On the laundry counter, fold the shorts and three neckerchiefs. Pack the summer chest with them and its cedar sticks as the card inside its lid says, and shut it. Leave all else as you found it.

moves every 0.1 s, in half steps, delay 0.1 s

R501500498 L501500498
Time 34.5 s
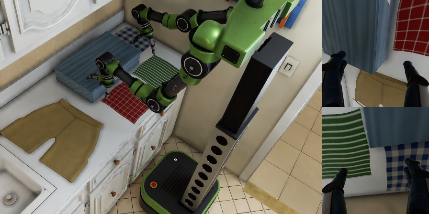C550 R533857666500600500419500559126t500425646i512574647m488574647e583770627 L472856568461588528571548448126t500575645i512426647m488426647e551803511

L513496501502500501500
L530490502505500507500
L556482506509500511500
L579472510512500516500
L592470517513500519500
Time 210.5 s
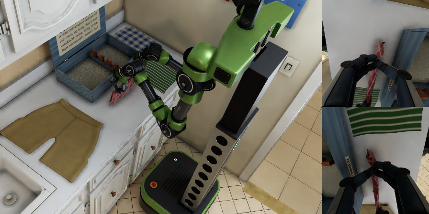C550 R525854601493600506582509444000t500496642i512505644m488505644e624832582 L500854565491600504413491548000t500504641i512495644m488495644e574833495

R519538485506500511500 L522538484505500510500
R522536484506500508500 L524536484505498507500
R524534484505500507500 L526534483505498507500
R527532481505500507500 L527534481505500507500
R528532480505500507500 L528532477503500508500
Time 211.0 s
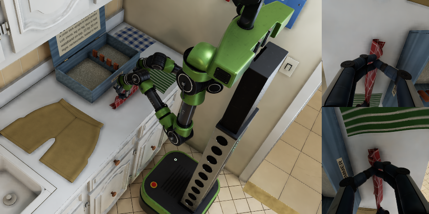C550 R529862597486599510581517444000t500496642i512505644m488505644e634833580 L505862562485599508413483547000t500504641i512495644m488495644e583833486

R531532480505500507500 L530532478503500508500
R530532478505500507500 L530532478505500507500
R530532478505500507500 L530532478505500507500
R528532480505500507500 L530530478505500507500
R528530480505500507500 L530530478503500508500
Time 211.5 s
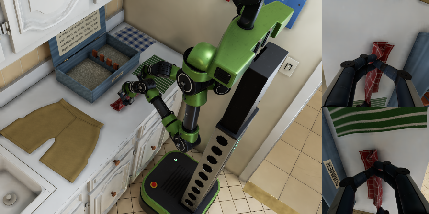C550 R535868593481597514580523445000t500496641i512505644m488505644e645834580 L511869557480597511415477546000t500504641i512495644m488495644e590831476

R528530480503500508500 L530530478505500510500
R528530480505498510500 L530530478505500510500
R530530478506498508500 L530530478506500508500
R530528478506500508500 L531530480505500507500
R530528478505500507500 L530528478503498508500
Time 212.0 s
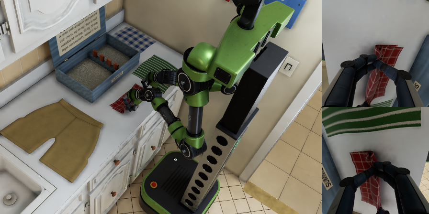C550 R541874589475595517579530447000t500496641i512505644m488505644e654833582 L517875552474595515416470545000t500504641i512495644m488495644e596828465

R526524483505500507500 L526524483
R519520487503500505500 L520518486503500505500
R512512492 L512512492
hold
hold
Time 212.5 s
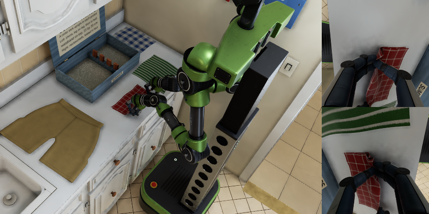C550 R545878586472594520578534447000t500496641i512505644m488505644e659832584 L521878550470594516417466545000t500504641i512495644m488495644e597826460

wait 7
R505504497 L505504497
R509506492 L509504492
R514506491 L514506491
R515506489t500521487m500481490 L514506491m500518490
R512504492t500514492i500488494m500487494 L512506492t500486492i500512494m500512494
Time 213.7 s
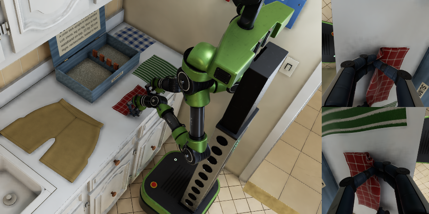C550 R547878585472594519578534447000t500496641i512505644m488505644e660832585 L523878549470594516417466545000t500504641i512495644m488495644e598825458

R511504494t500500499i500500499m500500499 L509504492t500501500i500500499m500499499
R508502494t500487504i500512502m500511502 L509502492t500513504i500489502m500488502
R509502492t500488504i500510502m500510502 L509502492m500489502
R509498492t500482504i500516502m500516502 L509498492t500519504i500485502m500484502
R512496492t500493501i500506501m500507501 L511494494t500508501i500493501m500493501
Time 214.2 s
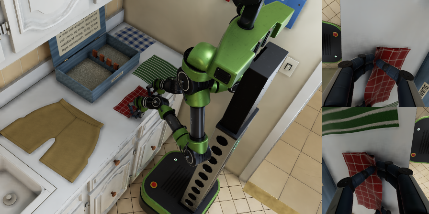C550 R549878583472594519578534447011t500486645i512514646m488514646e662832585 L525879547470594516417466545012t500515645i512486646m488486646e598824455

R512488492t500492500i500508500m500508500 L512488492t500507501i500493501m500493501
R514482491t500497500i500503500m500504500 L514482491t500503500i500496500m500496500
R512476492t500496500i500504500m500504500 L512478489t500503500i500496500m500496500
R509472492t500497500i500504500m500503500 L509472492t500503500i500496500m500496500
R505466497498500496500 L505466497497500497500
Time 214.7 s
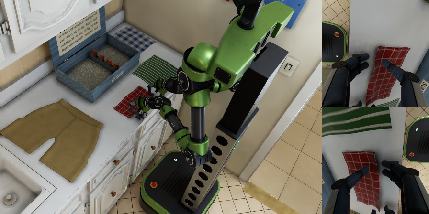C550 R551874581472594520578534447029t500476645i512523646m488523647e663831587 L527875545470594516417466545030t500524646i512477646m488477647e598822452

R501460498494500492500 L500458500495500493500
R492456506489500485500t500499500m500501500 L490456505490498484500
R484456512484500478500m500501500 L479456508487498475500t500501500
R473460522483500474500 L467460516485500471500
R465464528483500471500 L457464521485502471500
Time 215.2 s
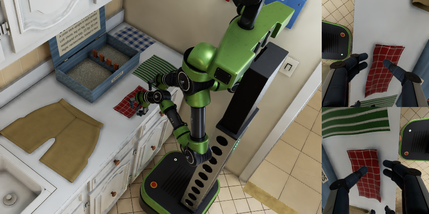C550 R551865582481597513580523445034t500474645i512525646m488525647e656833583 L526866545480597510414477545034t500526646i512475647m488475647e598827462

R464472529484500476500 L456472520487502475500
R469480526487500481500 L461480517489500479500
R481490515 L475488510
hold
hold
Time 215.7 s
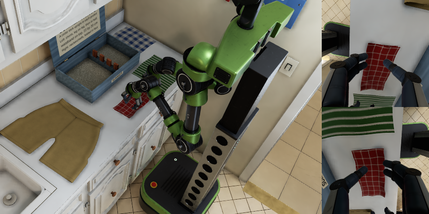C550 R544860587496600503582505444034t500474645i512525646m488525647e643834580 L518860549495600503412495547035t500527646i512475647m488475647e590832477

hold
hold
R500500500
R500492500e500490500 L502494501e500490500
R500476500e500476500 L503478500e500476500
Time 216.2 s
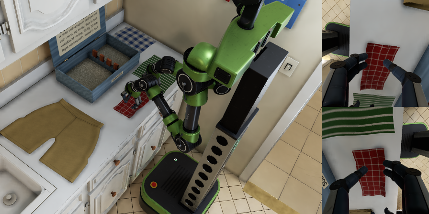C550 R544860587496600503582505444034t500474645i512525646m488525647e642833580 L518860549495600502412495547035t500527646i512475647m488475647e590831477

R503458500e500460500 L501458498e499460502
R503444500e497452500 L501444498e497452503
R503440500e497448500 L500440500e497450503
R500444500e497448500 L500444500e497450503
R500450500e497448500 L500450500e499450502
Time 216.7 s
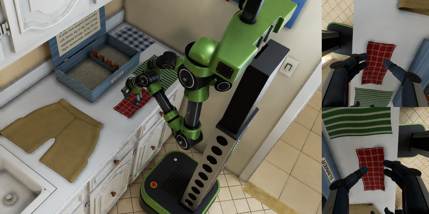C550 R544849587496600503582505444034t500474645i512525646m488525647e642823580 L518850549495600502412495547035t500527646i512475647m488475647e590822478

R500454500e500450500 L501452498e500450500
R501456498e500450500 L503454500e501450498
R501464498e504450501 L503464500e503450497
R501478498e504464501 L503478500e503462497
hold
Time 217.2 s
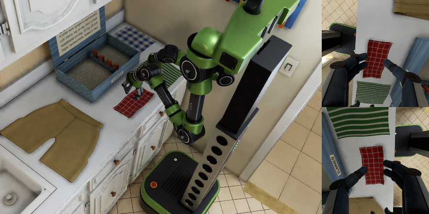C550 R544839587496600503582505444034t500474645i512525646m488525647e642813580 L518840549495600502412495547035t500527646i512475647m488475647e590811477

L500500500
hold
hold
hold
R501506498498506499500 L487504494501498498500
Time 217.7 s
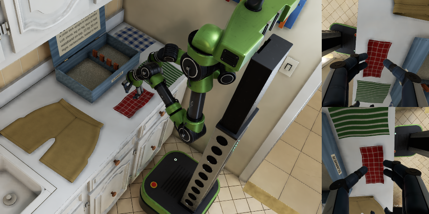C550 R544839587496600503582505444034t500474645i512525646m488525647e643812580 L518839549495600502412495547035t500527646i512475647m488475647e590811477

R500512497498514496500 L471508491501494496500
R495518496498526496500 L449514482502490494500
R494522495498536493500 L433516476504486493500
R491524492498540493500 L424518468504484493500
R489526491498542496500 L424516463505482494500
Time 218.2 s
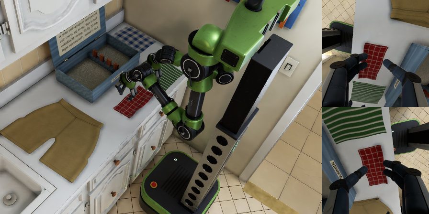C550 R543842586500600502570502429034t500474645i512525646m488525647e638812580 L507842545500600504408498540035t500527646i512475647m488475647e587812483

R488526489500542497500 L425514458505482494500
R488526489500544497500 L428512455507484495500
R485526487498544499500 L427510452507484495500
R482528487500542500500 L430510449507484495500
R479528487500542503500 L433508446505484497500
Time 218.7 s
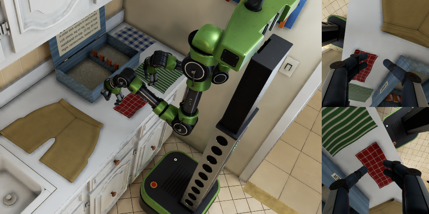C550 R540848584502600501543500410034t500474645i512525646m488525647e630811579 L491844535504599510404501528035t500527646i512475647m488475647e581812490

R479528487500542503500 L437506445507486498500
R478528486499542504500 L448504450506488500500
R475530486497542503500 L462502459504490501500
R475532486497542503500 L479502476
R474532488497542503500 L491502489500498500500
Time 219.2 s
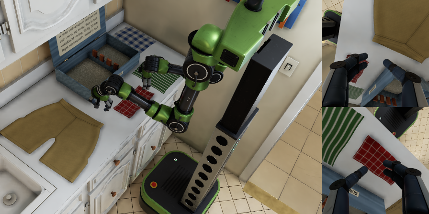C550 R534854581500600500512500401034t500474645i512525646m488525647e621810577 L480845526504599514402501519035t500527646i512475647m488475647e575812492

R476534487499542504500
R476534487499542504500t500499500
R479534487500544503500
R479536487499544502500
R482538484499542502500
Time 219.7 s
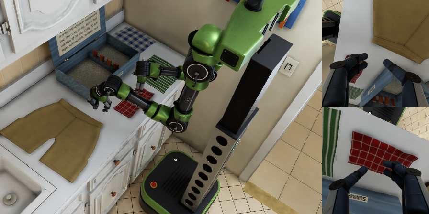C550 R529862578497600500479499402035t500473645i512525646m488525647e612807575 L479845525504599514402502519035t500527646i512475647m488475647e575812492

R483540483497542500500
R486540480498542499500
R489540479497542497500 L503500500
R493534481497534497500
R497526482497526497500
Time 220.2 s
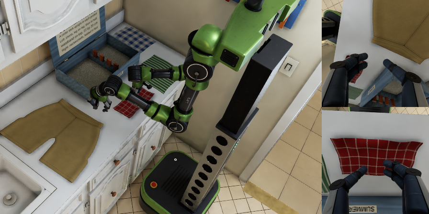C550 R526870574498600499450498413035t500473645i512525646m488525647e602803573 L479845525504599514402502519035t500527646i512475647m488475647e575812492

R499516489498516499500
hold
hold
hold
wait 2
R503514503499502502500
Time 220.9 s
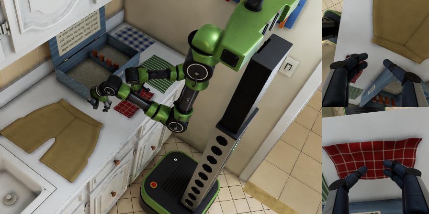C550 R525872572498600498444498417035t500473645i512525646m488525647e600802573 L479845525504599514402502519035t500527646i512475647m488475647e575812492

R500526506499504502500
R500538506
R500538503
R500528500
R501512498500500500500
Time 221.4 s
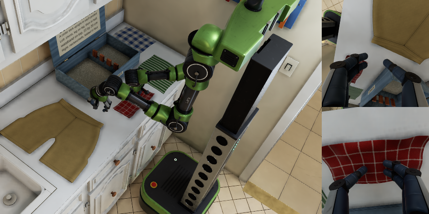C550 R525879573498600498443497418035t500473645i512525646m488525647e599801573 L479845525504599514402502519035t500527646i512475647m488475647e575812492

R501504498
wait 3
R502502501
R503506500
R503508500
R503508500
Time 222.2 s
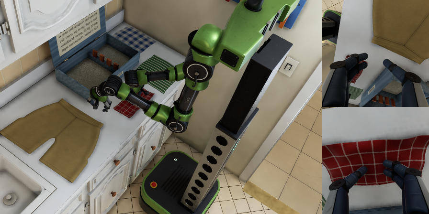C550 R525880573498600498443497418035t500473645i512525646m488525647e598801573 L479845525504599514402502519035t500527646i512475647m488475647e575812492

R500506500
R501508498
hold
R503506500i500501500
Rt500505499i500497500m500496499
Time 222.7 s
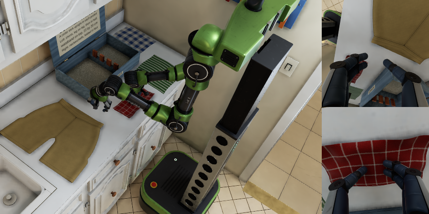C550 R525880573498600498443498418035t500473645i512525646m488525647e598800573 L480845525504599514402502519035t500527646i512475647m488475647e575812492

Rt500502500i500498500m500499500
R503508500t500506499i500495499m500495499
Rt500501501i500498501m500498501
R503506500t500505499i500496499m500496499
Rt500513496i500490497m500489497
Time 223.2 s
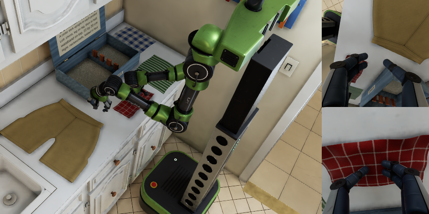C550 R525880573498600498443498418027t500477645i512522646m488521646e598800573 L480845525504599514402502519035t500527646i512475647m488475647e575812492

Rt500500501i500499500m500499500
Rt500503500i500497500m500497500
R503504500t500496502i500503501m500502501
Rt500503500i500497500m500497500
R503508500t500508498i500493498m500493498
Rt500507498
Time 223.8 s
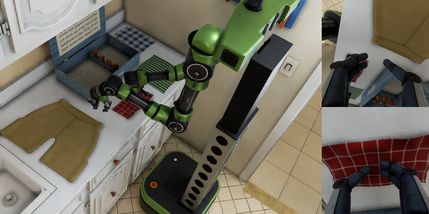C550 R525881573498600498443497418015t500484643i512517645m488516645e598800573 L480845525504599514402502519035t500527646i512475647m488475647e575812492

Rt500504499i500496499m500496499
hold
Rt500500501i500500501m500499501
Rt500499501m500500501
hold
R503508500t500500501i500499500m500499500
Rt500505499i500496499m500495499
Rt500510496i500492497m500491497
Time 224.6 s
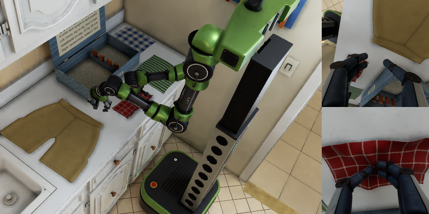C550 R525881573498600498443497418005t500489643i512512645m488511645e598800573 L480845525504599514402502519035t500527646i512475647m488475647e575812492

R503506500t500519491i500485494m500484494
Rt500520489i500483493m500483492
Rt500518490i500483493m500484493
R502506501t500516491i500484493m500487494
Rt500515492m500488495
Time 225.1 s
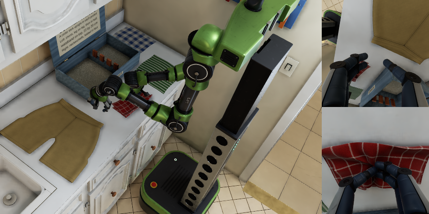C550 R525881573498600498443497418000t500497640i512507643m488503642e598800573 L479845525504599514402502519035t500527646i512475647m488475647e575812492

Rt500513493i500486494m500490495
Rt500511494i500488495m500491496
Rt500514493i500486494m500489495
Rt500518490i500482492m500486493
Rt500518489i500482491m500485492
Rt500519488i500481491
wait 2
R504500501m500485492
R506492502504500501500
R506480502506500502500
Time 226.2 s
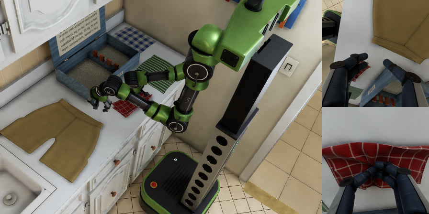C550 R525880573498600498443497418000t500497640i512507644m488501642e598801573 L479845525504599514402502519035t500527646i512475647m488475647e575812492

R506470500506500505500
R504464498508500507500i500481490
R503464500508500507500
R502464501507502504500
R500464500506502505500
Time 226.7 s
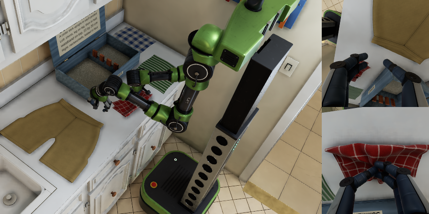C550 R525873574494600504443499418000t500498640i512506644m488501642e602803573 L480845525504599514402502519035t500527646i512475647m488475647e575812492

R500468500505500504500
R500476500505500504500
hold
hold
R503500500
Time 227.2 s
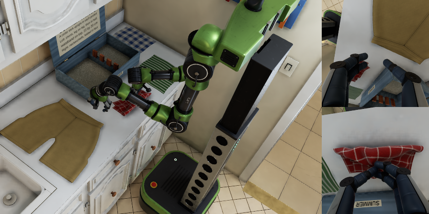C550 R525868574492599506442500418000t500498640i512506644m488501643e604803572 L480845525504599514402502519035t500527646i512475647m488475647e575812492

hold
hold
hold
hold
Rm500486492
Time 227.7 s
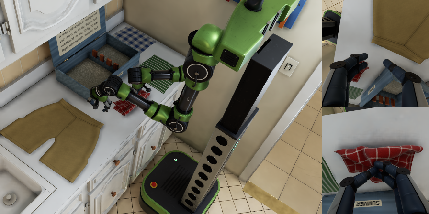C550 R525868574492599506442500418000t500499640i512506644m488501643e604803572 L479845525504599514402502519035t500527646i512475647m488475647e575812492

hold
hold
hold
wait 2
R503506500498500499500
R503514500497500497500
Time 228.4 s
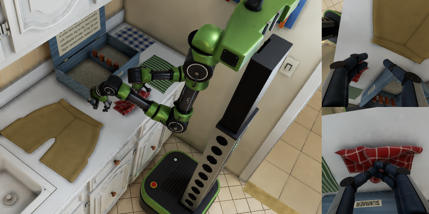C550 R525868574492599506442500418000t500499639i512506644m488501643e604803572 L479845525504599514402502519035t500527646i512475647m488475647e575812492

R503524500495500496500
R504532498495500496500
R504536498494500495500
R504536498494500495500
R504536498493500496500
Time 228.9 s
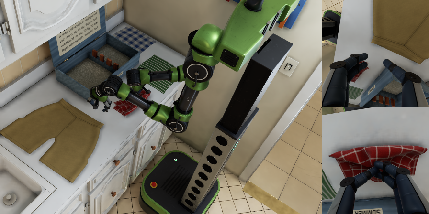C550 R526874573496600503442500418000t500499639i512506644m488501643e601802573 L479845525504599514402502519035t500527646i512475647m488475647e575812492

R504536498493500496500
R504530498494500495500
R503524500495500496500
hold
hold
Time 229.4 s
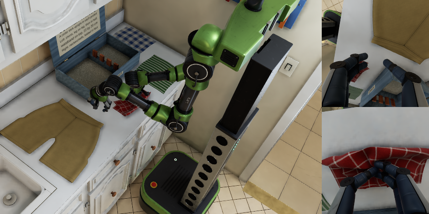C550 R526880573499600498442498418000t500499639i512506644m488500642e598801573 L479845525504599514402502519035t500527646i512475647m488475647e575812492

hold
Rt500517490
Rt500512494i500486494m500491496
Rt500498501i500498499m500503501
Rt500487505i500507502m500513504
Rt500485506i500509502m500513504
Rt500484506i500510502m500511503
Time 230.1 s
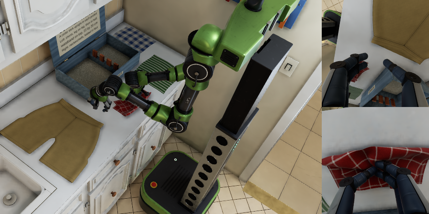C550 R526881573499600498442498418002t500490643i512510645m488509645e598801573 L479845525504599514402502519035t500527646i512475647m488475647e575812492

R501502498t500492503m500508502
Rt500494502i500503501m500506501
Rt500492501i500503500m500509501
Rt500490501m500510501
Rt500490501i500503500m500509501
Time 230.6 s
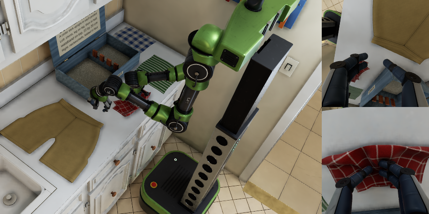C550 R526880573499600498442498418016t500483645i512517647m488516646e598801573 L479845525504599514402502519035t500527646i512475647m488475647e575812492

R504504501i500501500
Rt500490501i500503500m500509501
hold
Rt500490501i500505500m500510501
R503502500m500510501
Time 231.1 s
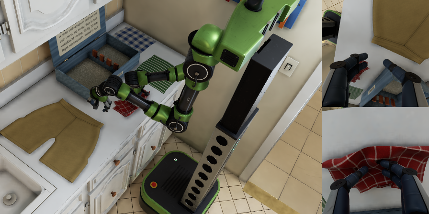C550 R526880573499600498442498418030t500474645i512521647m488523646e598801573 L480845525504599514402502519035t500527646i512475647m488475647e575812492

Rt500491501i500506500m500512501
Rt500491500i500505500m500511501
R503504503t500491500i500506500m500511500
Rt500491500i500505500m500510500
Rt500491500i500505500m500510500
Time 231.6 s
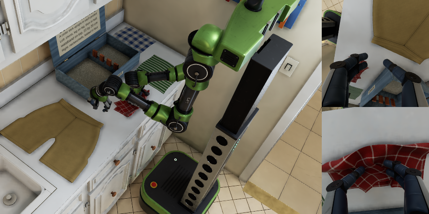C550 R526880573499600498442498418049t500465645i512528647m488535646e598801573 L479845525504599514402502519035t500527646i512475647m488475647e575812492

R503504500i500504500m500501500
Rt500502500i500496500m500497500
Rt500515498i500489498m500488499
R503502500t500527494i500480495m500480497
Rt500531490i500478493m500477495
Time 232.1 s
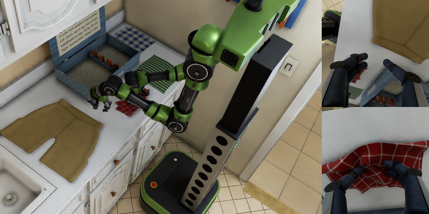C550 R526880573499600498442498418034t500474644i512521645m488529646e598801573 L479845525504599514402502519035t500527646i512475647m488475647e575812492

Rt500521493i500483495
R502502501t500507499i500492499m500492499
R502504501t500495505i500500503m500500502
Rt500493506m500503503
R501504498t500494504i500503503m500503502
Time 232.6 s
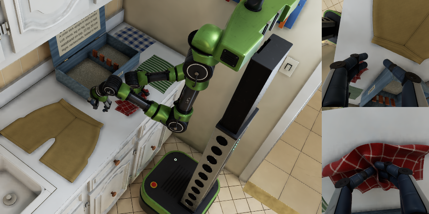C550 R526881573499600498442498418006t500488642i512508643m488515644e598801573 L479845525504599514402502519035t500527646i512475647m488475647e575812492

R501504498t500496502
Rm500502501
R503506500t500497501i500501501
Rt500497502m500502501
Rt500496502i500502501m500503501
hold
Ri500502501
Rm500502501
R504506501
hold
